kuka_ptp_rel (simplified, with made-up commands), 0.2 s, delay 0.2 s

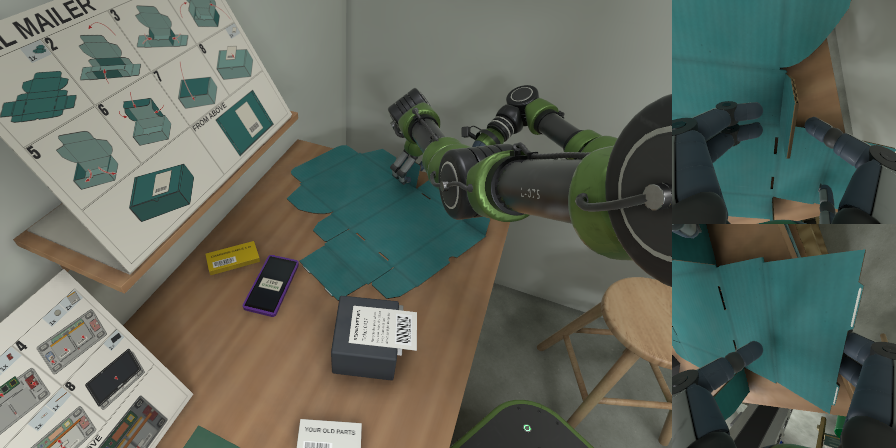R joints 18 25 62 64 -107 74, 590 -225 19, 3 44 -90, 9 -89 -44, 42, tips 0 -30 129, 12 29 131, -12 29 131. L joints -26 46 37 35 -60 106, 686 -129 37, 14 1 -99, 7 -100 0, 41, tips 0 30 130, 12 -29 131, -12 -29 131. Torso joints 578. Camera 62 541 740, 59 -41 -70, -58 -82 -1

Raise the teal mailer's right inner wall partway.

R: GRIP(41.5)
L: PTP_REL {A1 -0.90, A2 -8.55, A3 14.98, A4 -1.90, A5 -4.95, A6 4.59}
